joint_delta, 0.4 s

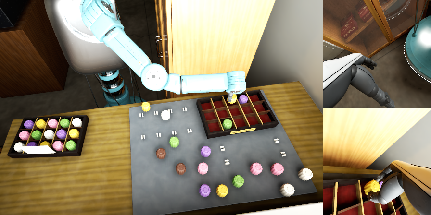R joints 41 53 -16 55 83 -71 -60, 518 -520 898, 0 -1 -100, 81 58 -1, 19, tips 15 23 124, 15 70 125, 7 44 67. L joints -25 22 -16 54 40 -3 -13, 40 350 493, -34 0 -94, -94 0 34, 96, tips 15 12 123, 21 -106 124, 4 -106 125. Torso joints 340. Base. Camera 78 -991 1642, 13 57 -81, 95 -31 -6

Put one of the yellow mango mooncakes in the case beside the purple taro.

R495480499465496521465485t500504499i500496499m500500500 B500500500
